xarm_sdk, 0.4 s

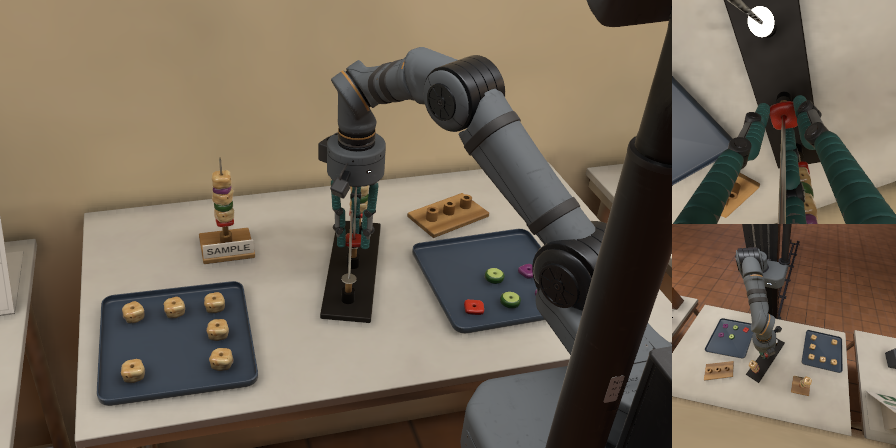R 632 203 80, -1 -1 -100, -18 98 -1, 34. Base. Camera -481 524 939, 79 -20 -58, -23 -97 2
arm.set_servo_cartesian([631.5, 202.7, 79.8, -179.6, -0.6, -169.6])
arm.set_gripper_position(227)
base.move(0.0, 0.0, 0.0)

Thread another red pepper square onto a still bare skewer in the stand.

arm.set_servo_cartesian([631.3, 202.6, 76.4, -179.5, -0.7, -169.6])
arm.set_gripper_position(315)
base.move(-0.1, 0.0, 0.0)
